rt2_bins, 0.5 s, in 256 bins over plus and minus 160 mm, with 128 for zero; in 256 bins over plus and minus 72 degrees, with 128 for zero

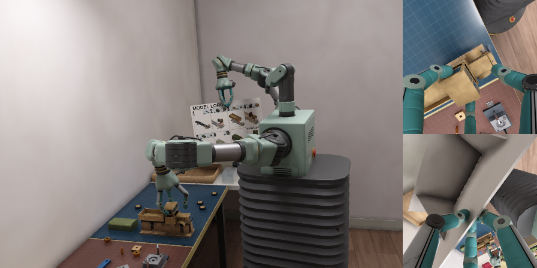R 446 -437 394, -17 20 -97, -63 73 26, 0, tips 0 -8 146, 5 5 146, -5 5 146. L 410 303 117, -12 -13 -98, -98 -14 14, 67, tips 0 46 146, 34 -19 147, -35 -19 147. Base. Camera -261 1431 704, 41 -88 -23, -91 -41 -8

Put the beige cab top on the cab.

0 128 128 128 128 128 128 206 128 128 128 128 128 128 128 128 128 126 124 125 132 124 128 161 128 128 128 128 128 128 128 128 128 128 128 128
